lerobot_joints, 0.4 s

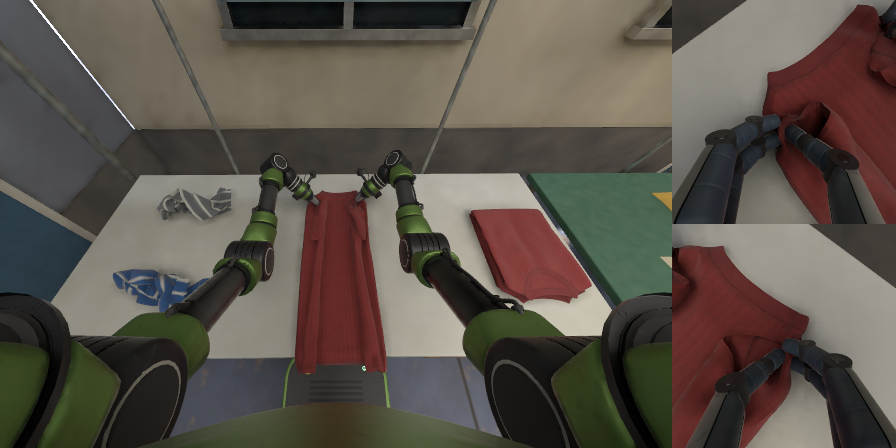R joints -1 43 51 44 -104 42, 740 -99 803, 35 29 -89, 71 -70 5, 0, tips 0 -7 147, 12 7 148, -12 11 148. L joints -1 40 57 45 -104 45, 727 94 803, 35 -28 -89, -69 -72 -5, 3, tips 0 9 146, 12 -13 147, -12 -9 148. Torso joints 523. Base. Head 0 55. Camera 107 0 1518, 57 0 -82, 0 -100 0
{"right_j1.pos": -0.7, "right_j2.pos": 43.2, "right_j3.pos": 51.4, "right_j4.pos": 43.9, "right_j5.pos": -103.6, "right_j6.pos": 42.0, "right_grip.pos": 0, "right_thumb_x.pos": 0.0, "right_thumb_y.pos": -6.5, "right_thumb_z.pos": 147.3, "right_index_x.pos": 11.5, "right_index_y.pos": 7.2, "right_index_z.pos": 148.2, "right_middle_x.pos": -11.5, "right_middle_y.pos": 11.4, "right_middle_z.pos": 147.8, "left_j1.pos": -1.2, "left_j2.pos": 40.0, "left_j3.pos": 57.3, "left_j4.pos": 44.6, "left_j5.pos": -104.3, "left_j6.pos": 45.4, "left_grip.pos": 2, "left_thumb_x.pos": 0.0, "left_thumb_y.pos": 9.0, "left_thumb_z.pos": 145.9, "left_index_x.pos": 11.5, "left_index_y.pos": -12.5, "left_index_z.pos": 146.6, "left_middle_x.pos": -11.5, "left_middle_y.pos": -9.2, "left_middle_z.pos": 147.6, "t1.pos": 522.7, "forward.pos": 0.0, "left.pos": 0.0, "turn_left.pos": 0.0, "pan.pos": 0.0, "tilt.pos": 55.0}

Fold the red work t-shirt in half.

{"right_j1.pos": -0.9, "right_j2.pos": 42.7, "right_j3.pos": 52.0, "right_j4.pos": 44.0, "right_j5.pos": -103.7, "right_j6.pos": 42.4, "right_grip.pos": 0, "right_thumb_x.pos": 0.0, "right_thumb_y.pos": -6.0, "right_thumb_z.pos": 145.5, "right_index_x.pos": 11.5, "right_index_y.pos": 0.3, "right_index_z.pos": 146.3, "right_middle_x.pos": -11.5, "right_middle_y.pos": 1.2, "right_middle_z.pos": 146.8, "left_j1.pos": -1.5, "left_j2.pos": 39.6, "left_j3.pos": 57.7, "left_j4.pos": 44.7, "left_j5.pos": -104.3, "left_j6.pos": 45.7, "left_grip.pos": 0, "left_thumb_x.pos": 0.0, "left_thumb_y.pos": 6.5, "left_thumb_z.pos": 145.7, "left_index_x.pos": 11.5, "left_index_y.pos": -5.0, "left_index_z.pos": 146.9, "left_middle_x.pos": -11.5, "left_middle_y.pos": -3.1, "left_middle_z.pos": 146.6, "t1.pos": 522.5, "forward.pos": 0.0, "left.pos": 0.0, "turn_left.pos": 0.0, "pan.pos": 0.0, "tilt.pos": 54.8}
